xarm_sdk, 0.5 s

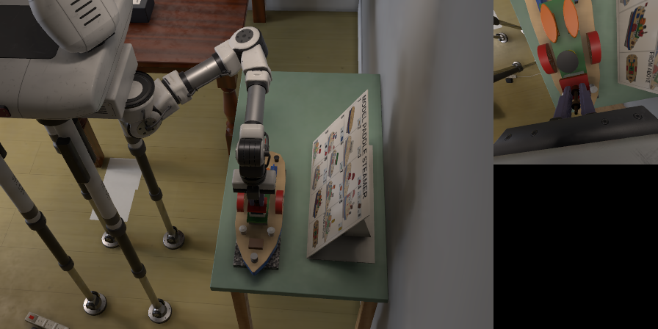R 579 -169 161, 1 0 -100, 100 0 1, 15. Base. Camera 736 -1012 1528, -12 57 -81, 99 10 -7
arm.set_servo_cartesian([578.7, -168.7, 161.1, 179.3, -0.1, 90.2])
arm.set_gripper_position(116)
base.move(0.0, 0.0, 0.0)

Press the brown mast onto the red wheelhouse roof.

arm.set_servo_cartesian([578.7, -168.7, 161.1, 179.3, -0.1, 89.9])
arm.set_gripper_position(193)
base.move(0.1, -0.1, 0.0)
